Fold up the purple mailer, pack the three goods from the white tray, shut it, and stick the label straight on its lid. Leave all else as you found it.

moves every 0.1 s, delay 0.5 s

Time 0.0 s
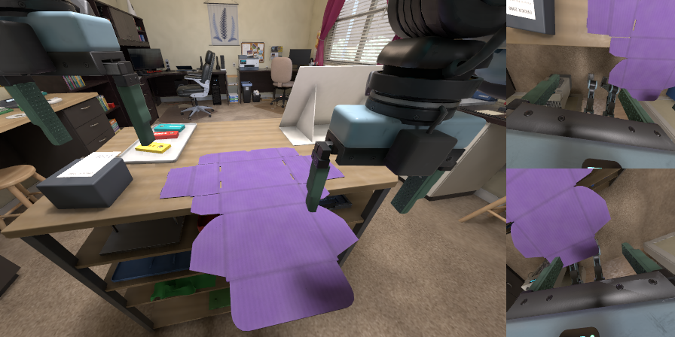C535 R536543290501600500600499498110e607508270 L448525303500600499600500499110e389502265 E501535

hold
R500498500 L500498500
R500494500e498506506 L500494499e501503506
R500488499e497508510 L500488499e502501508
R500483500e496503509 L500483500e502493505
R500479500e495497507 L500478500e503484501
R500474499501500500500e494493506 L500474499501500500500e503478498
R500475500e495490504 L500475499e502477497
R500477500e495488503 L500477500e502477497
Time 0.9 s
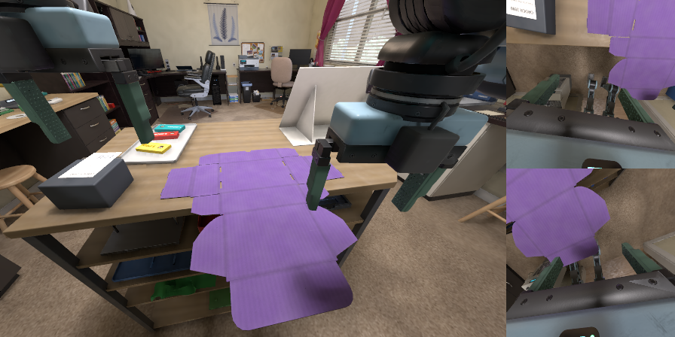C535 R536543290501600500600499498110e606511273 L448525303500600499600500499110e389504267 E501535

R500477500e495487502 L500476501e503477497
R500479500e496487501 L500479500e502479497
R500480500e497486500 L500480499e501480497
R500482500e498485500 L500482500e501481498
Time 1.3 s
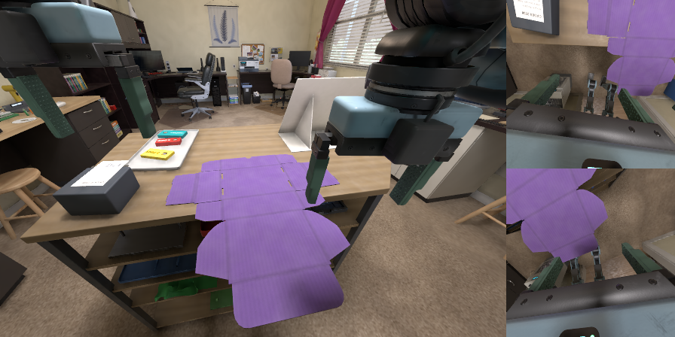C535 R536541292501600501600499498110e604518277 L448523305500600500600500499110e390506270 E501535

R500480500e498483499 L500480500e501480498
R500478500e499480498 L500478500e502478497
R500478500e499479497 L500477500e502478497
R500478500e499479497 L500478500e502478497
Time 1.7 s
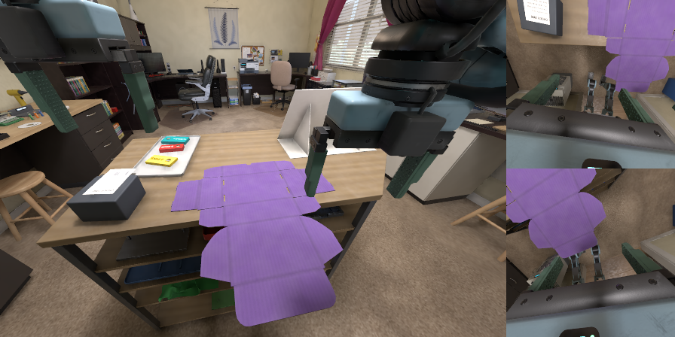C535 R536541295501600501600499498110e602521280 L448523308500600500600500499110e391505271 E501535

R500479500e499479496 L500479500e501479497
R500479500e500479496 L500480500e501479497
R500479500e500479496 L500479500e501479497
R500478500e499478495 L500477500e502478497
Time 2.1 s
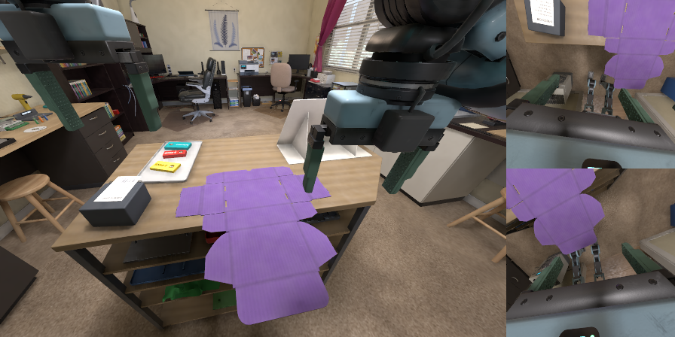C535 R536541297501600501600499498110e602522282 L448523310500600500600500499110e392505272 E501535

R500478500e499478495 L500478500e502478497
R500480500e499479494 L500481500e501479496
R500485501e500481494 L500486501e501481496
R500491501e501487495 L500491502e500486497
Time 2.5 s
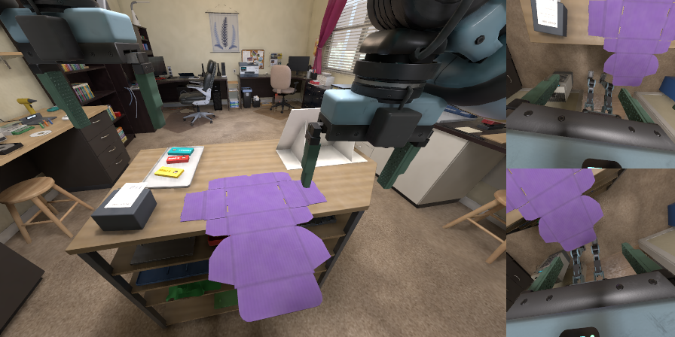C535 R536542301501600501600499498110e601523284 L448524314500600500600500499110e393506274 E501535

R500498501499500500500e500496498 L500498502499500500500
R500501501
hold
hold
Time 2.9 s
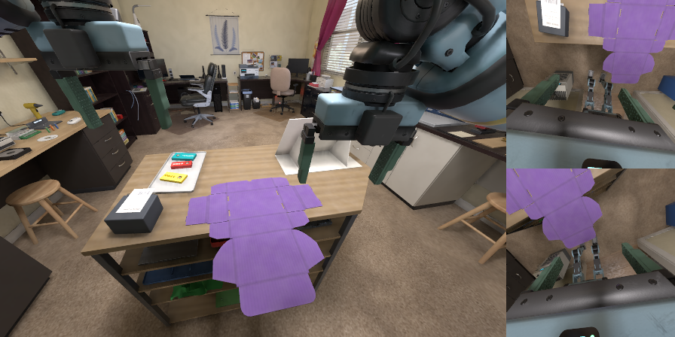C535 R536544306501600501600499498110e601525287 L448527319500600500600500499110e394508278 E501535

hold
hold
B505498497
B517495489
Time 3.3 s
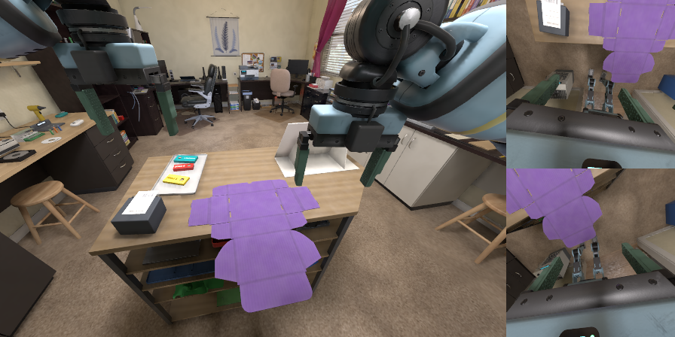C535 R536548308501600500600499498110e601527288 L448530321500600499600500499110e394509280 E501535

B532490480
R502502506 B544486472
B552483467
B555482466
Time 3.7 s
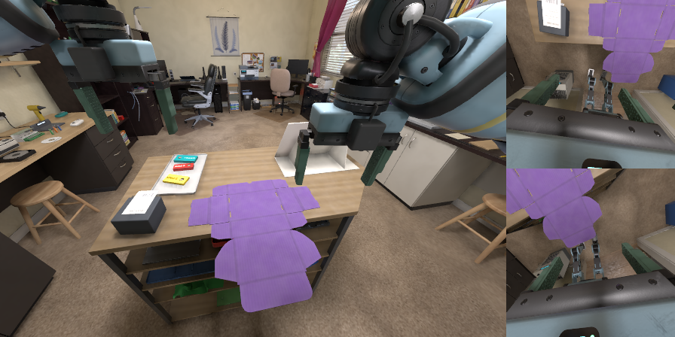C535 R536547308501600500600499498110e601527289 L448529321500600499600500499110e394509280 E501535

B552483468
L500499498 B544486471
B533490478
B519494487
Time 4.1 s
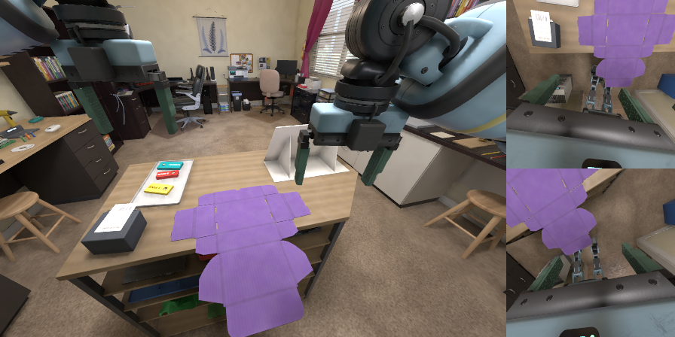C535 R536547308501600500600499498110e601527288 L448529321500600499600500499110e394509280 E501535

hold
hold
hold
hold
